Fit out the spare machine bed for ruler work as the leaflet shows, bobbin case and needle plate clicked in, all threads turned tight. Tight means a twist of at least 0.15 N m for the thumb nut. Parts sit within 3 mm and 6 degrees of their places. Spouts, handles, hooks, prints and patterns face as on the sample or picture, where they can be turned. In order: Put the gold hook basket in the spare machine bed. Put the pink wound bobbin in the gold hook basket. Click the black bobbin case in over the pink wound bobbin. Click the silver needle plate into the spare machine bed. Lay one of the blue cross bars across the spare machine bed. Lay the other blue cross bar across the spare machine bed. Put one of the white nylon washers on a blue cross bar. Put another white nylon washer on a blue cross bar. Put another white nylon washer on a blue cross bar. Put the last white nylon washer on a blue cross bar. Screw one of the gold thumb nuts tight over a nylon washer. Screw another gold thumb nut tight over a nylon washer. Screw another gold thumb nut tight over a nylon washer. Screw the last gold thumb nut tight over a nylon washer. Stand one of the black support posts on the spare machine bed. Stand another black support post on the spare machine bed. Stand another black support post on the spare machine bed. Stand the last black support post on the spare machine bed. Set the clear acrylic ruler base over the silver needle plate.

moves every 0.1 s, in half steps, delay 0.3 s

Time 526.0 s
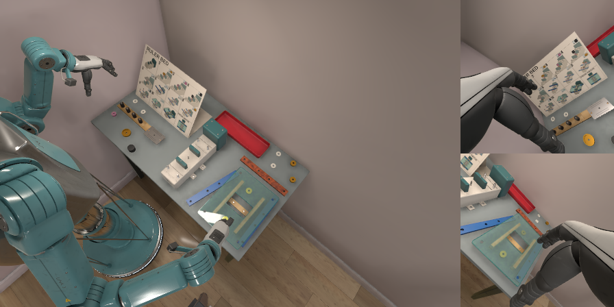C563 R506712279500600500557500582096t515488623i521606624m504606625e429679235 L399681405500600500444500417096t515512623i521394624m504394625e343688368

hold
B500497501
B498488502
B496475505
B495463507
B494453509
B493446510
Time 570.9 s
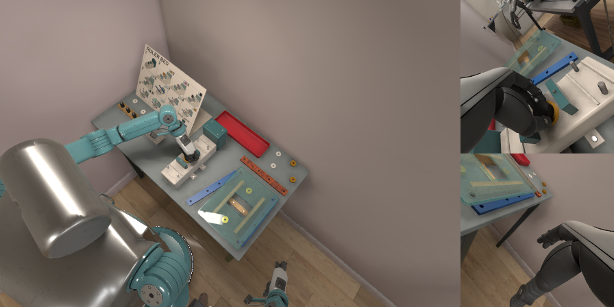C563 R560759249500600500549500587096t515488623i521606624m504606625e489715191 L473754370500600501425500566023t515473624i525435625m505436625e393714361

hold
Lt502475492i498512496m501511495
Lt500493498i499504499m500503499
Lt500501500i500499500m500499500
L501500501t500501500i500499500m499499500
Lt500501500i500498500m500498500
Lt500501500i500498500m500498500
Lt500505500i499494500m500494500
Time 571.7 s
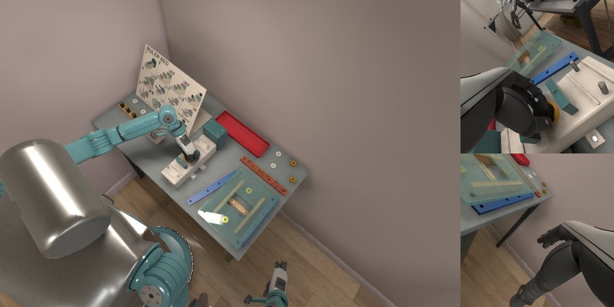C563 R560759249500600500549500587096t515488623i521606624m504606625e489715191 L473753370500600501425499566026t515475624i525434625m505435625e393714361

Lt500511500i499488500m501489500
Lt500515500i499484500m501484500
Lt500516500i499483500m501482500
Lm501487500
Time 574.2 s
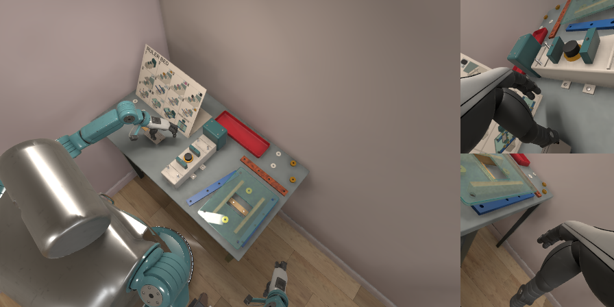C563 R560759249500600500549500587096t515488623i521606624m504606625e489715191 L443752394500600500406500466072t515496624i524410625m506410625e360722357

L457534536500456500500
L466526526501466501500
L477518517501476501500
L489510509
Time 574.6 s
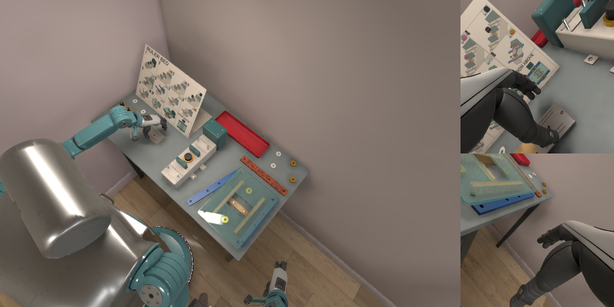C563 R560759249500600500549500587096t515488623i521606624m504606625e489715191 L432760404500600500425500434072t515496624i524410625m506410625e354725351

L496504504500496500500
hold
hold
L501502499
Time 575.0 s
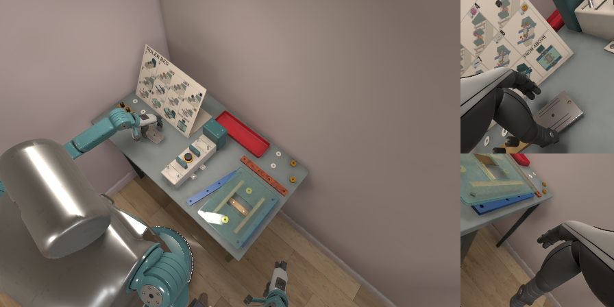C563 R560759249500600500549500587096t515488623i521606624m504606625e489715191 L428763407500600500436500423072t515496624i524410625m506410625e353727348

L501514499
L500526497
L500534497
L500536500
L500528500
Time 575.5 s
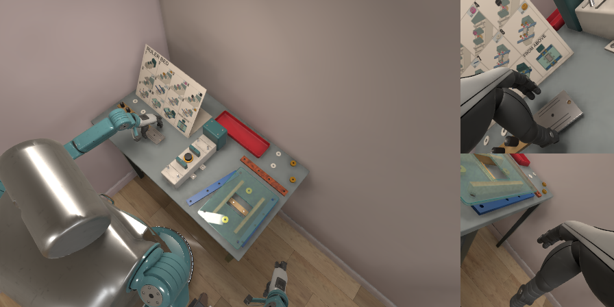C563 R560759249500600500549500587096t515488623i521606624m504606625e489715191 L428764407500600500436500423072t515496624i524410625m506410625e353727348

L500520500
L501510499
hold
hold
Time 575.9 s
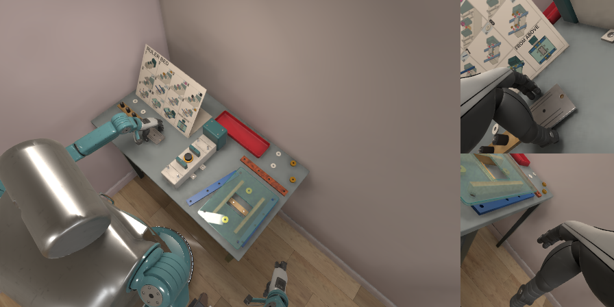C563 R560759249500600500549500587096t515488623i521606624m504606625e489715191 L427771407500600500436500423072t515496624i524410625m506410625e353729346

hold
Lt500493500i500504500m500505500
hold
Li500505500m500505500
Lt500495500i500505500m500505500
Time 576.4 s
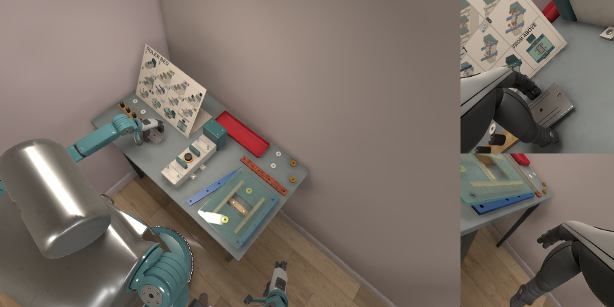C563 R560759249500600500549500587096t515488623i521606624m504606625e489715191 L428772406500600500436500423071t515496624i524410625m506410625e353729345

Lt500495500i500505500m500505500
Li500505500m500505500
Lt500501500i500505500m501500500
Lt500498500i500501500m500501500
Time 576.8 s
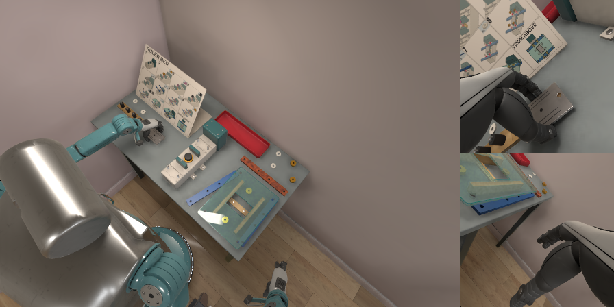C563 R560759249500600500549500587096t515488623i521606624m504606625e489715191 L428772406500600500436500423057t515489624i524417625m506418625e353729345

Lt500491500i500503500m500504499
Lt501484499i500505500m500507499
L500492500500502500500t501483498i499507499m500508498
L500476500500506500500t501483498i499508499m500509498
L509456492500518500500i499509499
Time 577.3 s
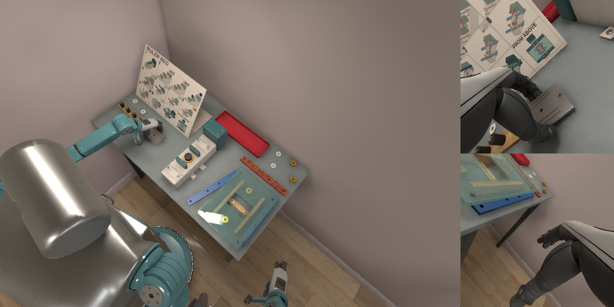C563 R560759249500600500549500587096t515488623i521606624m504606625e489715191 L428772406500600500436500423055t515488624i524418626m506418625e353729345

L524442482500534500500
L539438471500550500500
L550440462500558500500
L557446454500560500500
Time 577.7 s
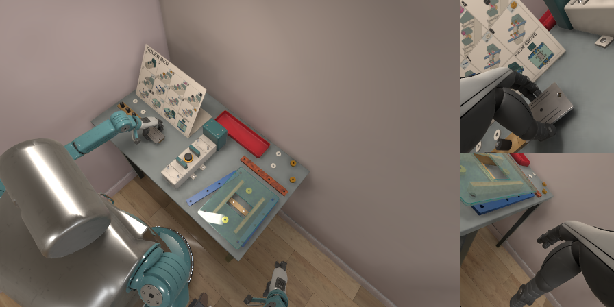C563 R560759249500600500549500587096t515488623i521606624m504606625e489715191 L430765404499600500426500432053t515487625i524419625m507419625e352726349

L562450451499560499500
L564454450499560499500
L564458450497560500500
L565460448499562501500
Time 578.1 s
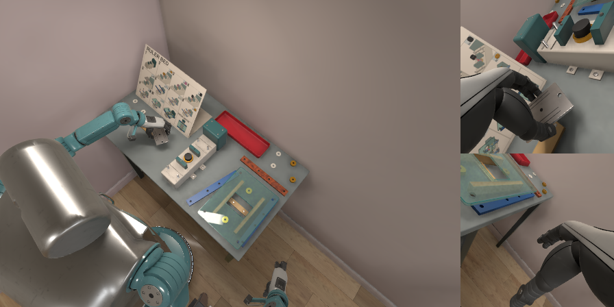C563 R560759249500600500549500587096t515488623i521606624m504606625e489715191 L440755397499600501407500464053t515487625i524419625m507419625e355722355

L566464447500562500500
L568468445499560499500
L568474445499560499500
L566482447500558500500
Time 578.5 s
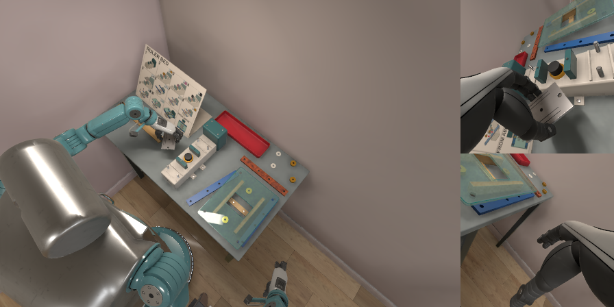C563 R560759249500600500549500587096t515488623i521606624m504606625e489715191 L455745384499600500401499514053t515487625i524419625m507419625e369716363

L562494451500552500500
L549508463500542500500
L528522477500530500500
L512522489500518500500
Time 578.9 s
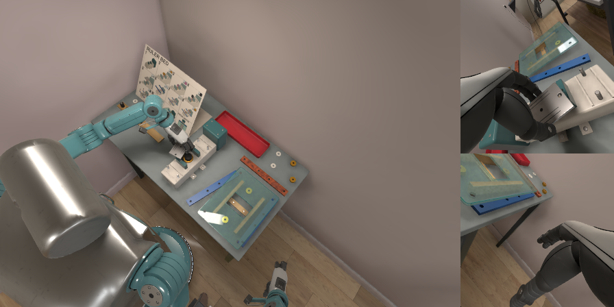C563 R560759249500600500549500587096t515488623i521606624m504606625e489715191 L468742374499600500413499549053t515487625i524419625m507419625e382713365

hold
L500502500
hold
L500500500500500500500
